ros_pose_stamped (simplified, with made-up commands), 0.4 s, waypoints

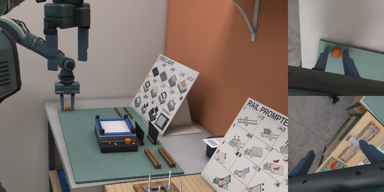R 333 -270 444, 0 0 -100, 43 90 0, 110. L 218 688 25, 0 0 -100, 98 21 0, 34. Base. Camera 431 -1147 620, 8 96 -28, 100 -7 4
right_pose: {position: {x: 0.3327, y: -0.2695, z: 0.4442}, orientation: {x: 0.218, y: 0.976, z: -0.001, w: 0.002}}
right_gripper: {position: 0.1100}
left_pose: {position: {x: 0.2182, y: 0.6884, z: 0.0247}, orientation: {x: 0.627, y: 0.779, z: 0.002, w: 0.001}}
left_gripper: {position: 0.0339}
base: {forward: 0.0000, left: 0.0000, turn_left: 0.000}

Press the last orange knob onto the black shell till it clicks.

left_pose: {position: {x: 0.2185, y: 0.6887, z: 0.0229}, orientation: {x: 0.627, y: 0.779, z: 0.002, w: 0.001}}
base: {forward: -0.0001, left: 0.0000, turn_left: 0.000}
